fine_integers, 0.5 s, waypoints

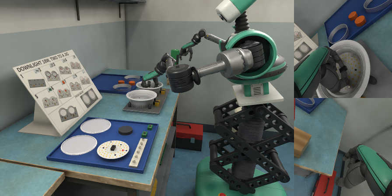R 383 -519 899, 1 -1 -100, 99 -17 1, 35, tips 15 13 125, 15 81 125, 6 43 74, -10 40 66, -22 39 59. L 545 -4 802, 4 -1 -100, -100 2 -4, 4, tips 18 -32 106, 19 -57 108, 6 -45 63, -10 -43 56, -22 -42 51. Base. Camera 263 1178 1229, 22 -91 -36, -97 -24 0
38300,-51856,89871,23939,20158,-11,3466,1451,1251,12477,1463,8087,12527,607,4346,7446,-972,4011,6642,-2157,3912,5945,54508,-447,80174,-21866,22271,-545,406,1783,-3193,10643,1855,-5730,10793,647,-4468,6275,-1001,-4335,5566,-2183,-4191,5109,0,0,0

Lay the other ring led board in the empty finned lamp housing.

38304,-51848,89868,23940,20158,-15,3490,1530,1153,12474,1524,8016,12555,608,4357,7476,-977,4096,6584,-2142,3919,5941,54529,-462,80236,-21870,22272,-546,1026,1782,-2886,10632,1765,-6405,10768,647,-4342,7234,-995,-4090,6328,-2070,-3955,5743,-1,1,1
